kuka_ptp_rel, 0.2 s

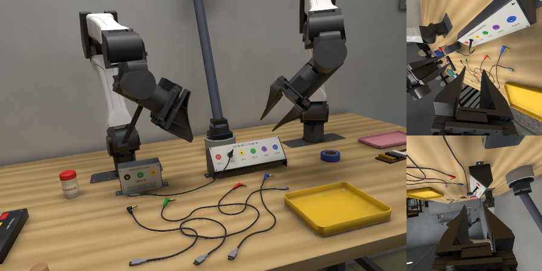R joints 13 -20 127 69 36 -84, 224 -150 129, -13 79 -59, -99 -16 0, 35. L joints 30 3 107 54 45 -3, 256 52 141, -18 -71 -68, 56 49 -66, 36. Camera 907 -266 329, -93 22 -28, 25 96 -9

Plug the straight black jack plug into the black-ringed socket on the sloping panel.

L: PTP_REL {A1 -3.35, A2 -4.68, A3 3.31, A4 -2.42, A5 -0.83, A6 0.74}
